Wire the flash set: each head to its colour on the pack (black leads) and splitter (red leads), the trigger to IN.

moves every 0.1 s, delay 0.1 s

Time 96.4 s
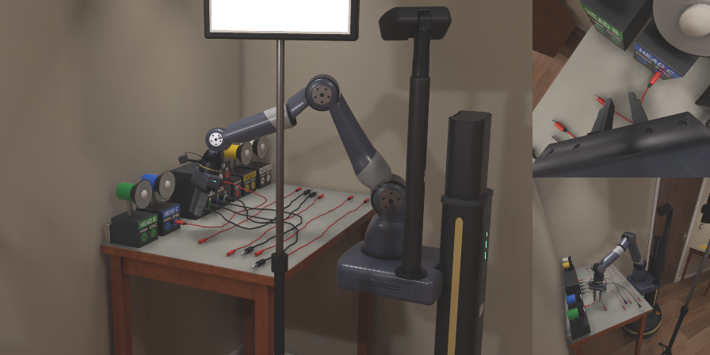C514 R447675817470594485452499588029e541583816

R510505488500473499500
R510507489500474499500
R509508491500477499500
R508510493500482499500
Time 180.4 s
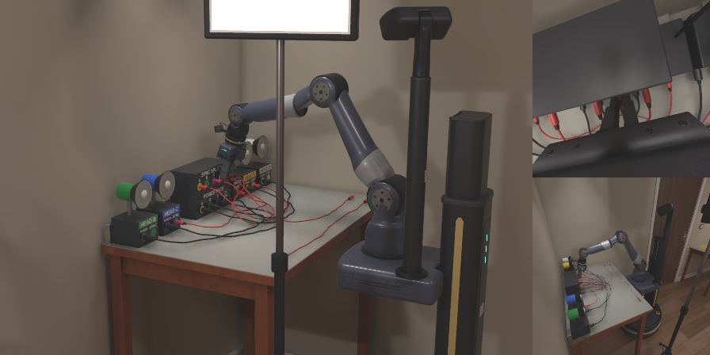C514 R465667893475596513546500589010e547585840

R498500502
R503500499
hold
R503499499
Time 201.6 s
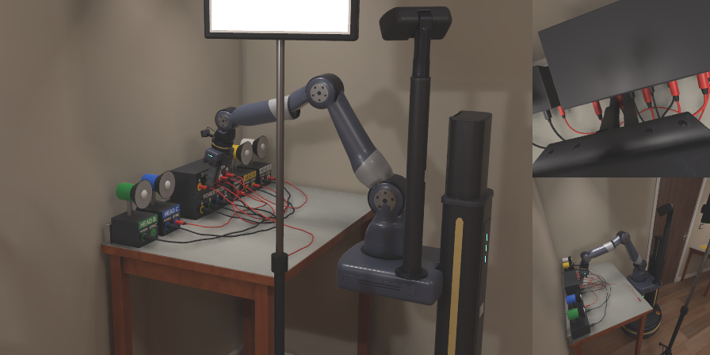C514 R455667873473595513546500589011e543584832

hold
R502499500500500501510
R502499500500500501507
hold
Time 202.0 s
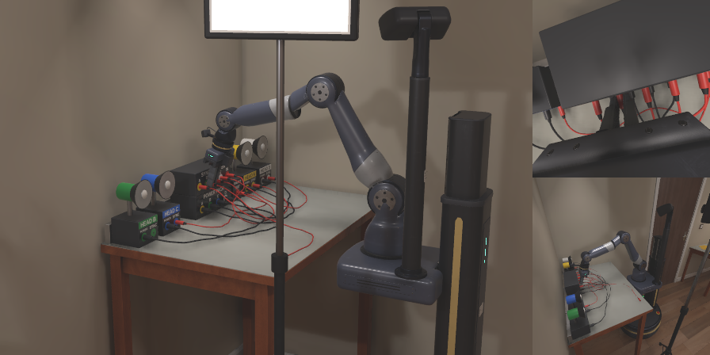C514 R455667873473595514546500589011e544583832

hold
R501499499500500500511
R505494495
R510489488500499500500
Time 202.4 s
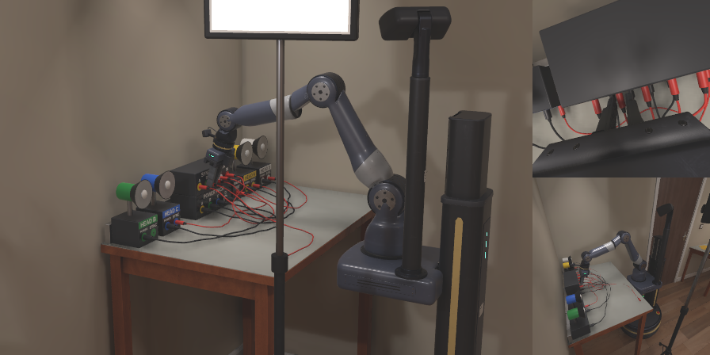C514 R455667873472595514546501589023e544583832

R516489478500497500500
R521492468500495500500
R526495457500488501500
R529498448500481501500
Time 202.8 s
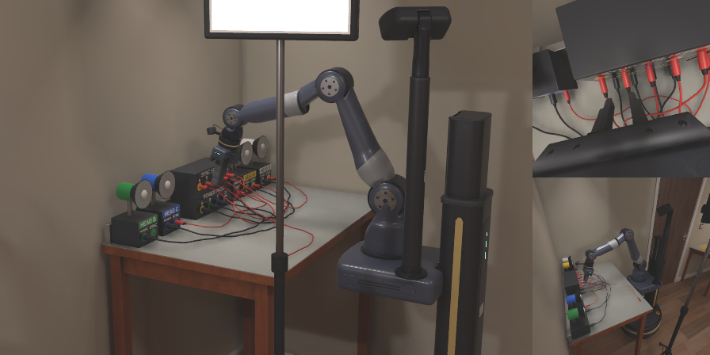C514 R461663864472595513542500591029e552578826

R529501444499476501500
R529504443499474501500
R529505443499473501500
R529506442499473501500
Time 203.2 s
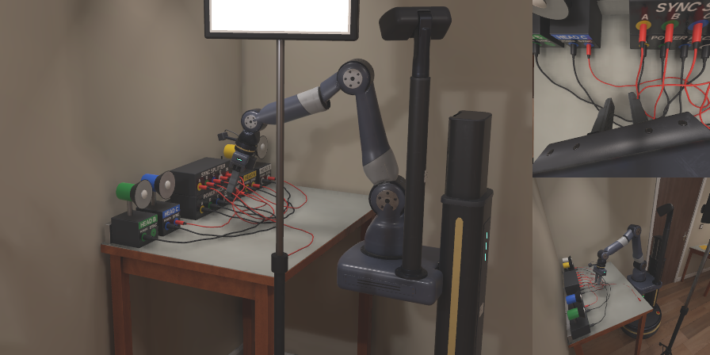C514 R473664840467594502510501600029e566571818

R529507443499473501500
R529508443499473501500
R529509442499473501500
R529510442499473501500
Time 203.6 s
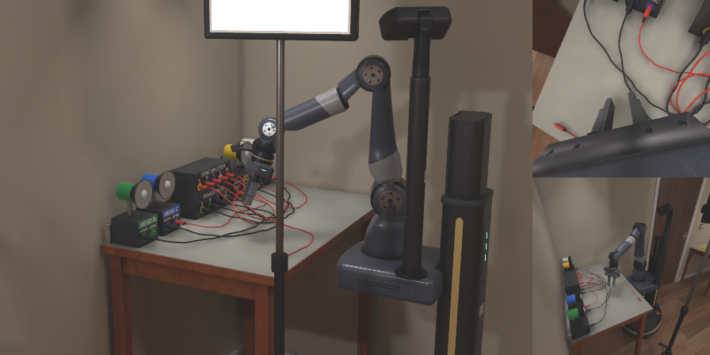C514 R486667815467594488470501595029e577568812

R528511443499473501500
R528512444499473501500
R528513445499473501500
R527515447499474501500
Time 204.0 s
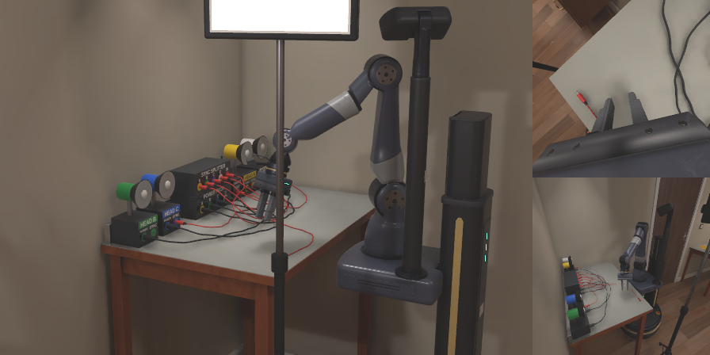C514 R498672790473593476434501575029e583568810

R524517454499478501500
R519518463499483501500
R512518475499490500500
R507516485
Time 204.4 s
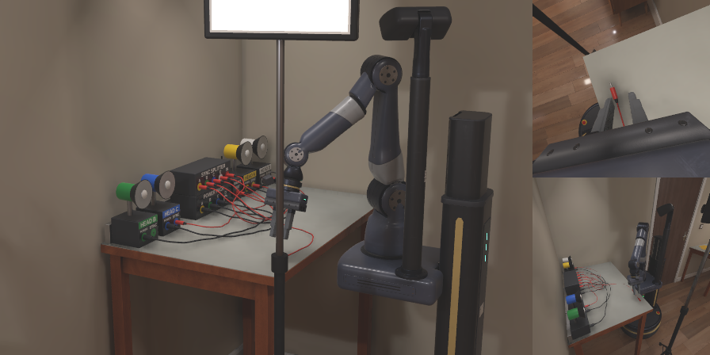C514 R509679770481593468413499550029e580568807

R503510494
hold
hold
hold
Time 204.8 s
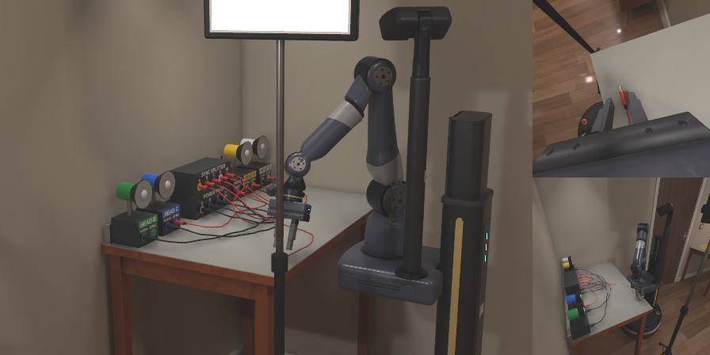C514 R510684766482593467412500547029e576569805

hold
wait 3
R499506501500500500491
R499513501
R500516501
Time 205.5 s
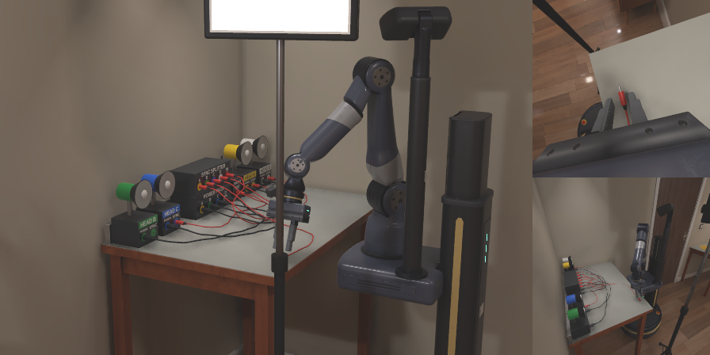C514 R510686766482593467412500547023e575569805

R500515501
R500512500
R500508500
R500504501
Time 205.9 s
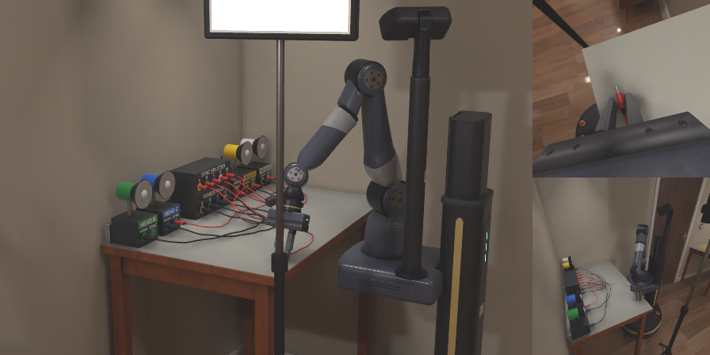C514 R510692765482593467412500547020e569570803

R500502501500501500481
hold
R501502501501500500500
hold
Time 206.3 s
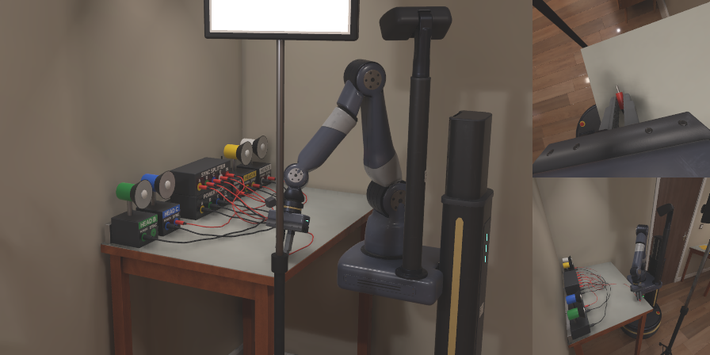C514 R510692766482593467412500548011e569570802

R500500501
R499493501
R496483502500502500500
R488473506500507500500
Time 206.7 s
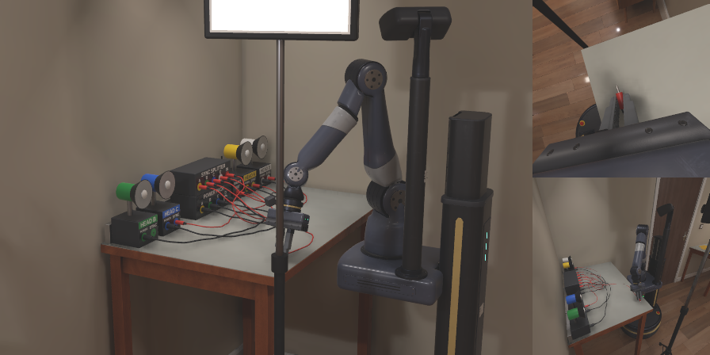C514 R509690766482593468412500548011e570570803

R478469510500514500500
R467472514500521500500
R460478517500525501500
R455485520500527501500
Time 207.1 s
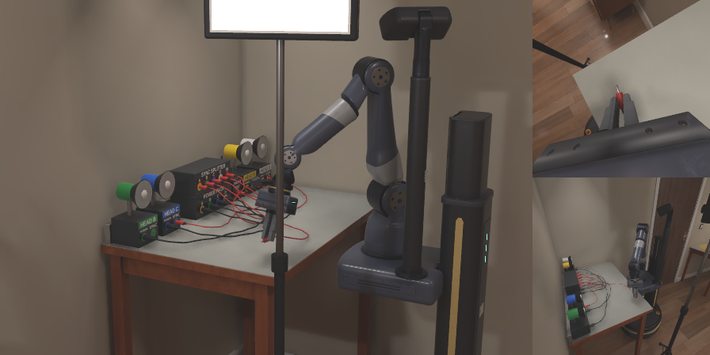C514 R500679770476593472424500564011e575569805

R454490520500527500500
R453493521500528500500
R453496521500528501500
R452498521500529501500
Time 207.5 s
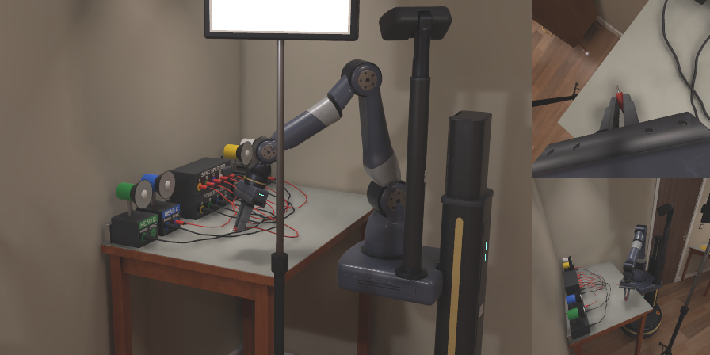C514 R477674779466593486461500592011e567571804

R453499521500529501500
R455500521500528501500
R454501522499528500500
R455503521499527500500
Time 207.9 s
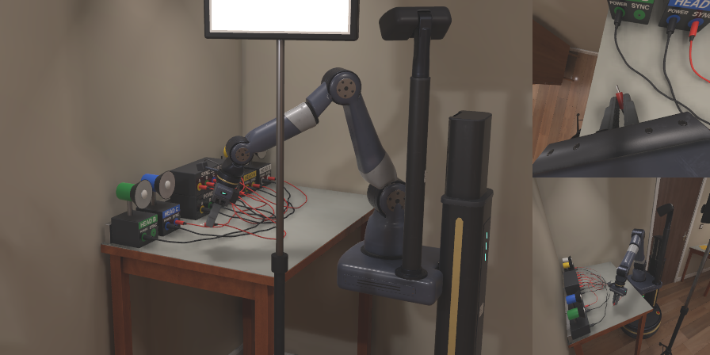C514 R456674789463593502503500600011e552576802

R455505521500527501500
R456508521501524501500
R459513519500517501500
R467521516500510501500
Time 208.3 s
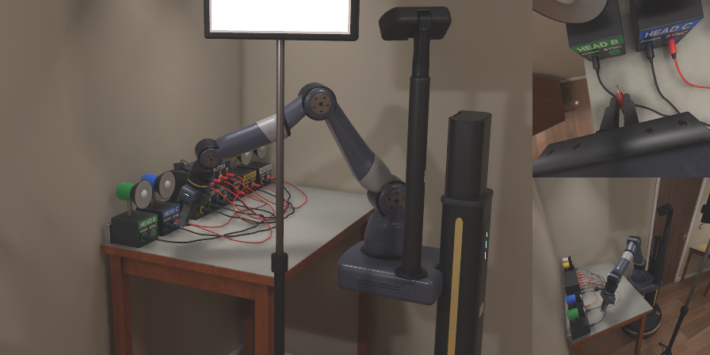C514 R439677797465593514537500593011e536587801

R476526513500504500500
R483518509
R487508507500500501500
R493502505
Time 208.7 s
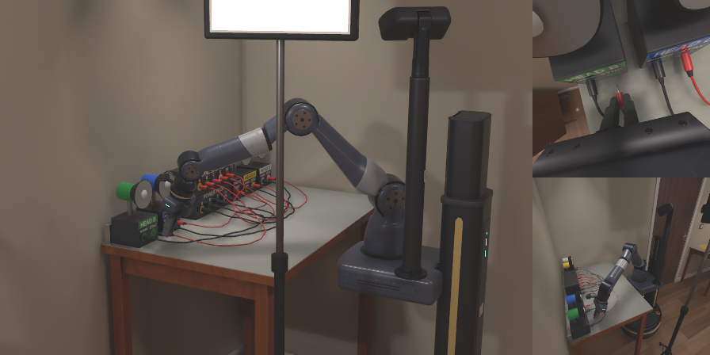C514 R426687803467593517545500589011e524598802

R498500502
hold
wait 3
R502498500
hold
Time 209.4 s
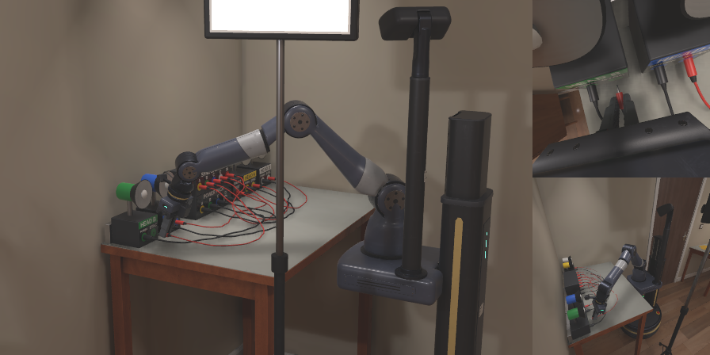C514 R424687804466593517545500589011e522600802

hold
hold
R499499502
R496499504
R494499505
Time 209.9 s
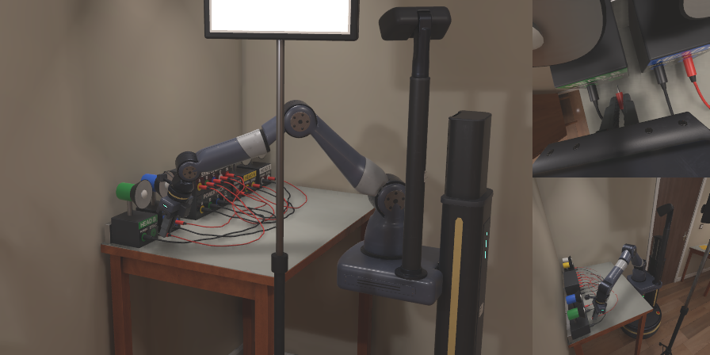C514 R424687804466593517545500589011e522600802

R493499504
R492499504
R491499505
R489499507
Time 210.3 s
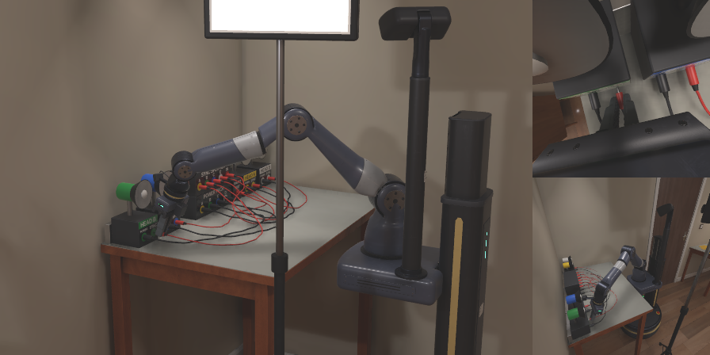C514 R421687806467593517545500589011e520602803

R489499507
R490499507
R494499504
R498499502
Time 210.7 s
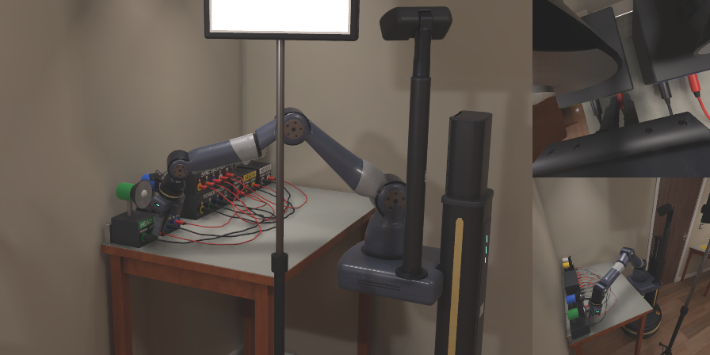C514 R419687807468593517545499589011e518605804

R503499500
R504499499
hold
hold
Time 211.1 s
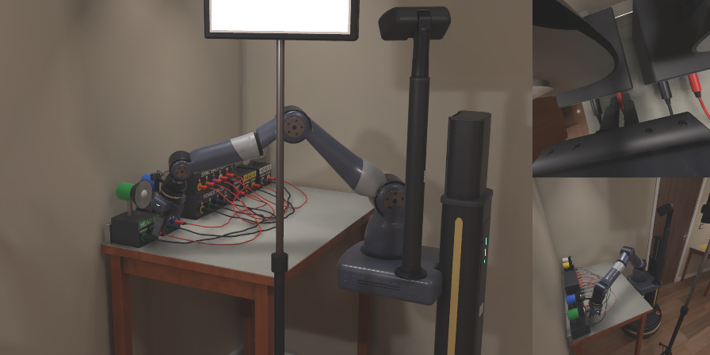C514 R419687807466593517545500589011e519603803

R501498500500500500500
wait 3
R501499500
hold
hold
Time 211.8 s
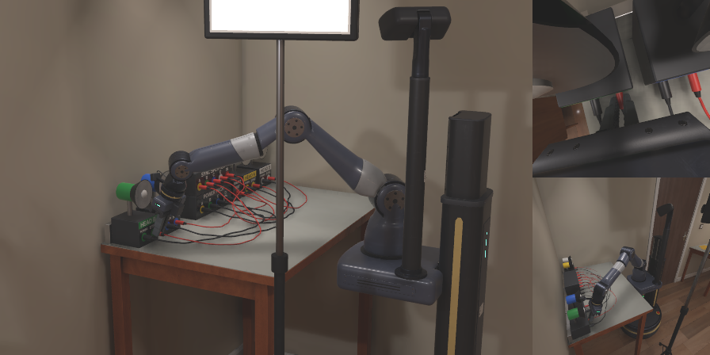C514 R419687807466592517545500589011e519604803

hold
R501499500500500500510
R501499500500500500507
hold
hold
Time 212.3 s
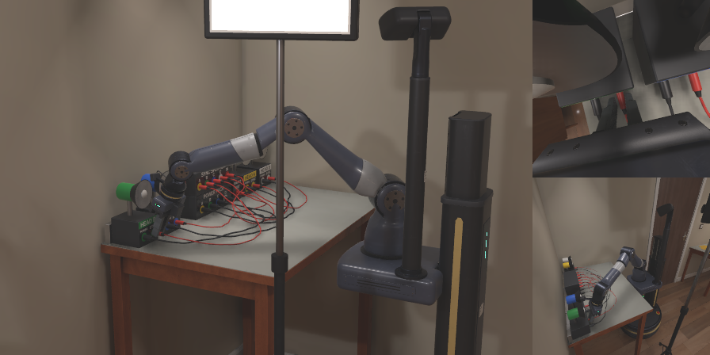C514 R419687806466592517545500589018e519604803

R502497501500500500511
R503490500
R505481499
R510472498
R516466498
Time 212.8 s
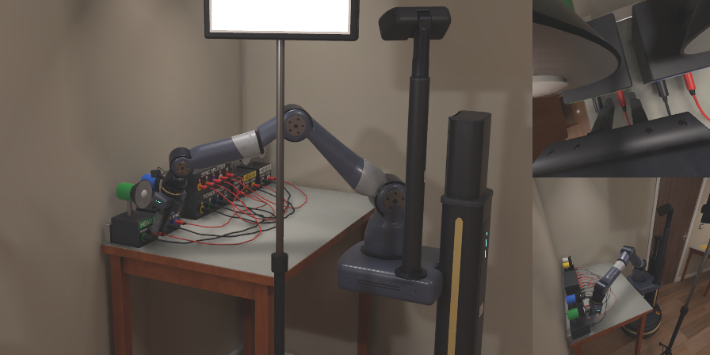C514 R420683806466593518545500589029e520602803

R525459498
R532457497
R536458496
R538462496
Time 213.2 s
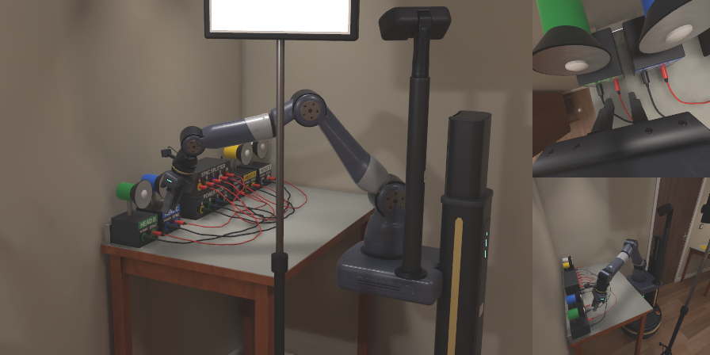C514 R430667805466592517545500589029e531590804

R535469497
R530475498
R522482499
R516488499
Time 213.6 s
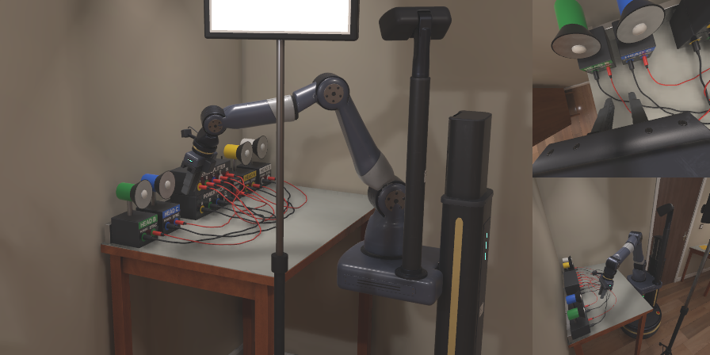C514 R444653803466592518545500589029e546579804

R508494500
hold
R501500501
hold
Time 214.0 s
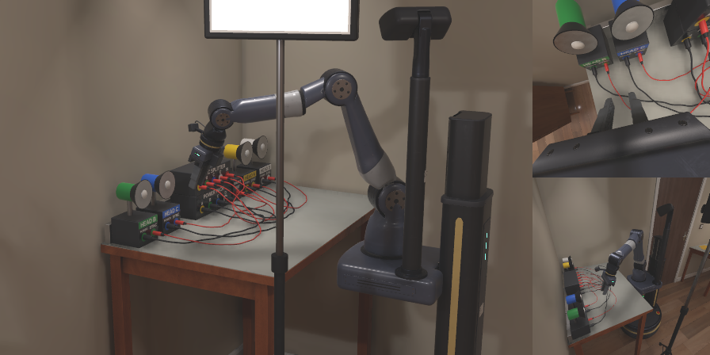C514 R448649803466592518545500589029e550577804

hold
hold
hold
hold
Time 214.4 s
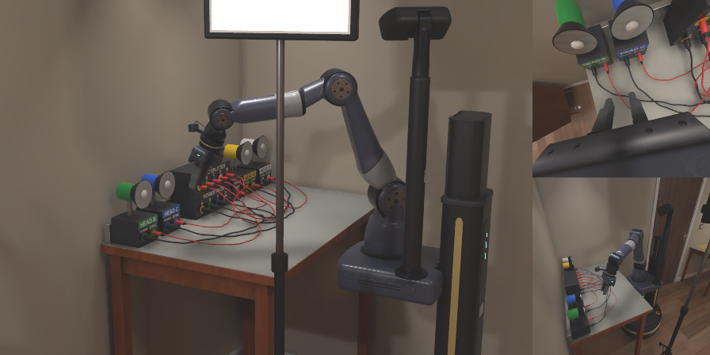C514 R448650803466593518545500589029e550577804

hold
hold
hold
hold
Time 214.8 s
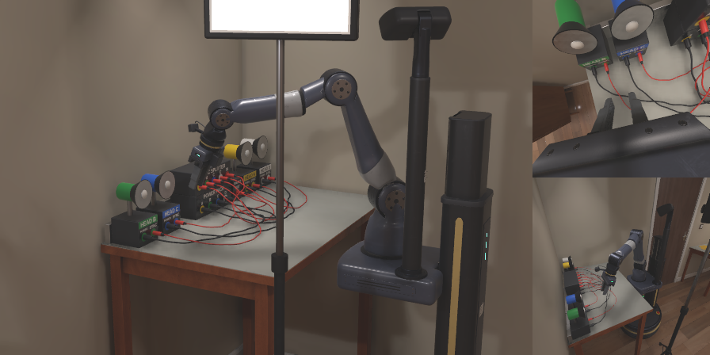C514 R448650803466593518545500589029e550577804

done
